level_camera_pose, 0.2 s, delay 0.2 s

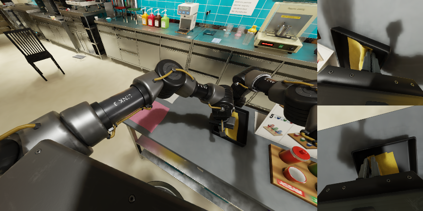R 458 564 475, 18 97 18, 85 -6 -52, 8. L 360 564 316, 40 91 3, -80 34 50, 2. Base. Head 20 49. Camera 594, 0 75 66, 100 0 0
R615641369518597518585494448008 L590641329540591503420534550002 B500500500 E500500

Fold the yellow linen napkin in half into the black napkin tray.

R614642369517597518585495448005 L589642329539592504420532550000
